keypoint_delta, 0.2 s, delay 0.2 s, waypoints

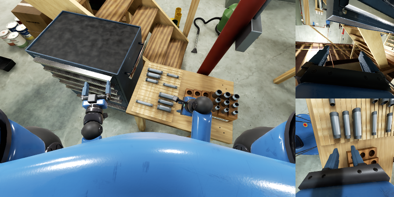R 191 685 251, -16 94 31, 21 -27 94, 39. L -244 522 308, -9 5 99, -100 0 -9, 94. Base. Head 0 66. Camera 1601, 0 91 41, 100 0 0

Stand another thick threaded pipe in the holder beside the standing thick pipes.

R493531520413463473421489475 L500500501501502499501501499 B500500500
